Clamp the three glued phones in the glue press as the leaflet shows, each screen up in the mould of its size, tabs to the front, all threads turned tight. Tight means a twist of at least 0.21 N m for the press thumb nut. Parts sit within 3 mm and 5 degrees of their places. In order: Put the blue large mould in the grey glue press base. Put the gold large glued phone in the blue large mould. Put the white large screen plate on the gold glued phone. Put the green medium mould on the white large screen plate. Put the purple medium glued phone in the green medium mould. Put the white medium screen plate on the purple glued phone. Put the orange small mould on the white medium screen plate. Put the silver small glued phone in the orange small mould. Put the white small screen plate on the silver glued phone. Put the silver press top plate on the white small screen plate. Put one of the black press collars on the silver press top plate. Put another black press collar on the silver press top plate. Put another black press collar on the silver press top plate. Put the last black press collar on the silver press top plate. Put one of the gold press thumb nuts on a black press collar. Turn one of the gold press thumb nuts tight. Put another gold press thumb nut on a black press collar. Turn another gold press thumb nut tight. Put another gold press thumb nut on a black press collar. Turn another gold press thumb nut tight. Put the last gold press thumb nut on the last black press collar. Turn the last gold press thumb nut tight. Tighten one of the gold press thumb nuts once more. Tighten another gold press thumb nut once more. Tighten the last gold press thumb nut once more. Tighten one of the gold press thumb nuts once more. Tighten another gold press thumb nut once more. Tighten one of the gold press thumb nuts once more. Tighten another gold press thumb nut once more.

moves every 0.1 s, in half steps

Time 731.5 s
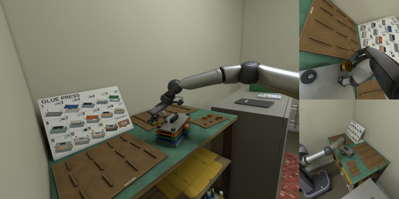C514 R498571401500600500400500493017t514518590i514559592m505536562r492534555e592517386

R502500498500504500500i500495500
Ri500495500
R500498498500504500500t499502500i500498499
R500498498500514500500t500509498i501492496m500500499r500500499
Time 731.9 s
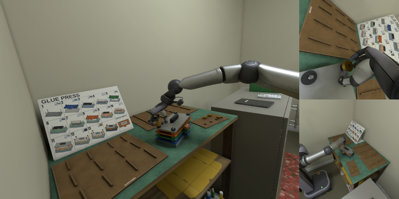C514 R498571401500600500400500495014t514519590i514556592m505536562r492534555e592516386

R502498498500526500500t501516494i503486492m500500497r500500497
R502498498502538500500t502517493i503484491
R502498498502542500500t501512496i502488494m500500497e498458479
R502498498500546500500t501509497i502490496m500500497r500500498
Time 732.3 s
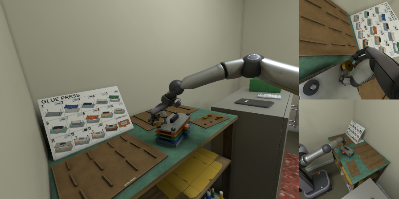C514 R498571401500600500402500518012t514521590i514556592m505536559r492534552e592510384

R500498498500546500500t501507497i502491496r500500498
R500498498500546500500t501509496i502489494m500500497r500500498
R500498498500546500500t502512495i502487493r500500498
R500498498500546500500t502514494i502485492m500500498r500500498
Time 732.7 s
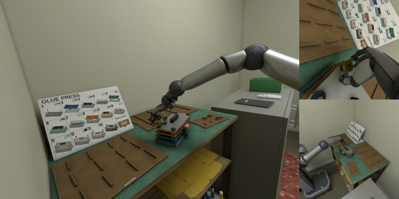C514 R498571401500600500410500544012t513521591i514556592m505536555r492534550e589503377

R500498498500546500500t502516493i503483491m500500498r500501498
R500498498502546500500t503518492i504482489m500501498
R502498498502546500500t503519491i504481488e470478454
R500498498502546500500m500501499r500501499
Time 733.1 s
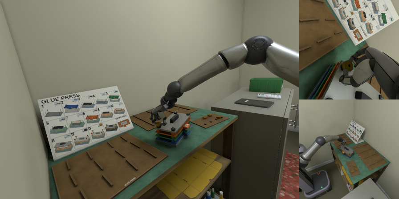C514 R499571401500600500426500567013t513521591i515556592m505537553r492535548e583497368

R500498498500546502500
R500498498500546502500
R500498498500544500500
R500498498500536500500
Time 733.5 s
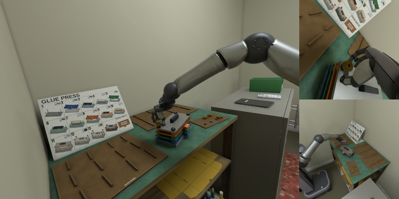C514 R499571401500600500447500585013t512521591i516556592m505538553r492536547e578496361

R500498498500526500500
R500498498502518500500
R500498498502516500500
R500498498500516500500
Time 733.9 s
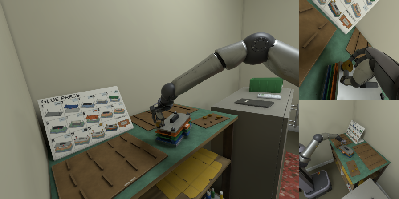C514 R499571401500600500457500590013t511521591i516556592m505538553r492536547e575496358

R500498498500516500500t507518491
R500498498500516500500
R500498498500516500500
R500498498500516500500
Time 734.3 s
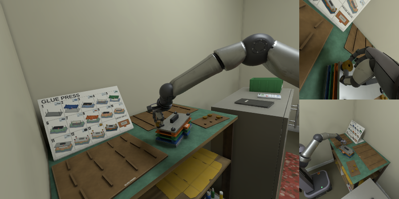C514 R499571401500600500466500594013t512521591i516556592m505538553r492536547e574497356

R500498498502516500500
R500498498502516500500e492508497
R500498498500516500500
R500498498500516500500
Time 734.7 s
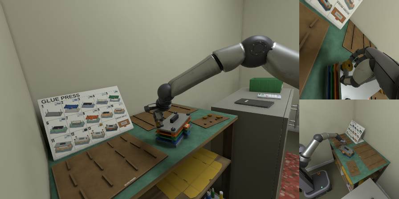C514 R499571401500600500473500596013t512521591i516556592m505538553r492536547e572498356

R500498498500516500500e494510501
R500498498500516500500
R500498498500516500500
R498498498500516500500t507519491i502481489e491512502
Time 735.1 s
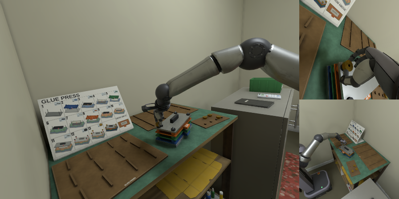C514 R499571401500600500482500598013t512521591i516556592m505538553r492536547e571500356

R500498498502516500500
R500498498500498500500
R500498498500494500500
hold
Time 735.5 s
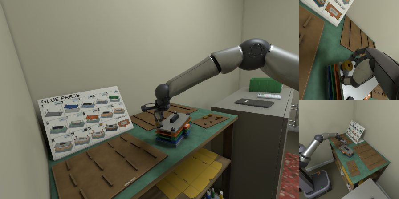C514 R499571401500600500483500599013t513521591i517556592m505538553r492536547e571500356

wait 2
Rt507517492i501483490
Rt503507497i500492497
Rt500499500i500501500
Rt499498500i499502500
Rt499496500i500503500
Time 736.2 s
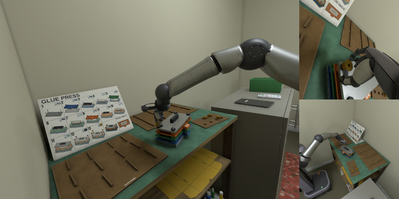C514 R499571401500600500483500599014t512521591i517557592m505538553r492536547e571500356

Rt500496500i500504500
Rt500494500i498506500m500499503r500499503
Rt501497499i498505499m500499506r500498505
Ri497503499m500498506r500498505
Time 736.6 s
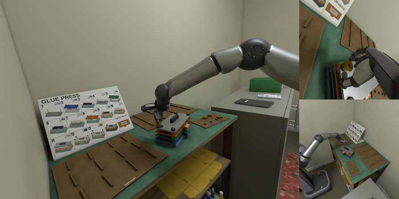C514 R499571401500600500484500599023t512515591i515563592m505537556r492534550e571500356

Rt501500500m500500505r500499505
Ri499500500m500500504
R502482500
R508460503500498500500r500500501
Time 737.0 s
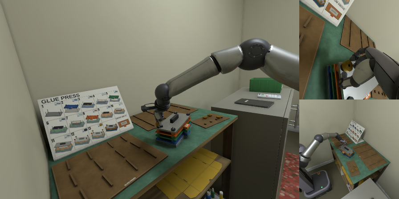C514 R499570401500600500484500599023t513515591i514564591m505536561r492533554e571500356

R533452520500494500500
R563460542500488500500
R588476561500484500500
R603488570500480500500
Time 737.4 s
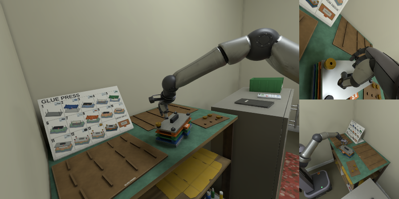C514 R508563407500600500478500598023t513515591i514564592m505536562r492533555e580493359

R607496573500480500500
R609498573500478500500
R607504573500480500500e593484548
R607512571500480500500e594496552
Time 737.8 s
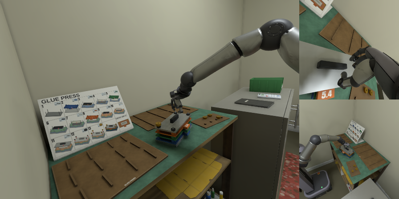C514 R527563421500600500465500594023t513515591i514564592m505536562r492533555e596487367

R605520570500480500500
R605526570500480500500
R603530570500480498500
R601536569500480498500
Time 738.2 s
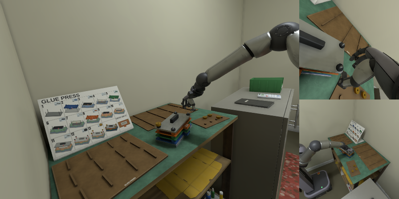C514 R546567434500600500454500589023t513515591i514564592m505536562r492533555e612489375

R599542569500480500500
R599546569500482500500e595558550
R598546567500482500500e593568546
R594544562500482500500e588574539
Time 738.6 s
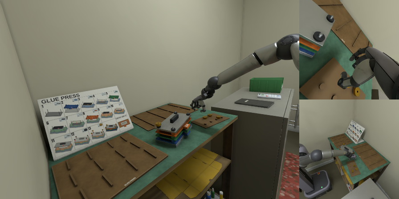C514 R563575447500600499444500583023t513515591i514564592m505536562r492533555e628498384

R578534551502486498500e570564527
R558526539502490498500e550550517
R533514522
R515506509500496500500
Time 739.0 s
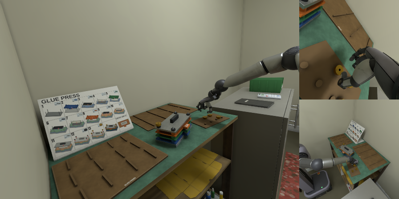C514 R575581455500600500438500578023t513515591i514564592m505536562r492533555e638508388

hold
hold
hold
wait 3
R496496497
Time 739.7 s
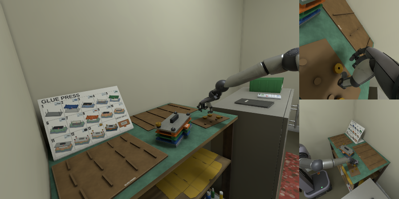C514 R575581455500600500437500578023t513515591i514564592m505536562r492533555e639509388

hold
R496498497
hold
hold
hold
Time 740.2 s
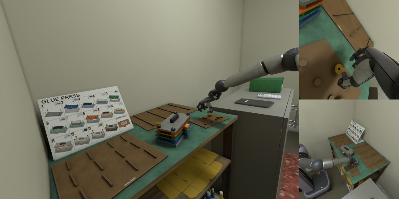C514 R575581455500600500437500578023t513515591i514564592m505536562r492533555e639508388

R499516496
R499532492
R501538492
R501534496
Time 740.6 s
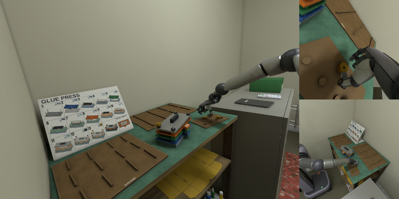C514 R575586454500600500437500578023t513515591i514564592m505536562r492533555e638509389

R500526498
R500520498
R500512498
hold
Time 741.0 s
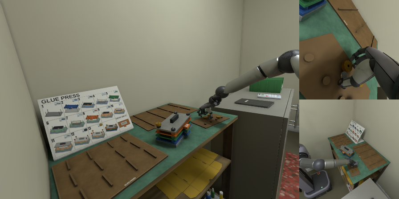C514 R575590454500600500437500578023t513515591i514564592m505536562r492533555e636510390

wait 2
Rt500504500i500496500
Rt501505500i501495500
Ri501495500
Ri501495500
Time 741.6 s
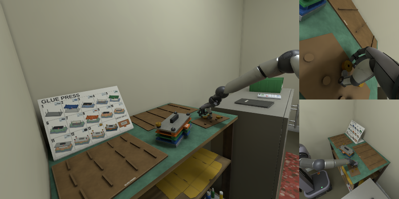C514 R575590454500600500437500578017t514518591i514559592m505536562r492533555e636510390

Rt500502500i500495500
Rt500502500i500497500
Rt500500499i500499499
Rt500503498i500497498m500500498r500501498
R498496498i501496498m500500497r500500497
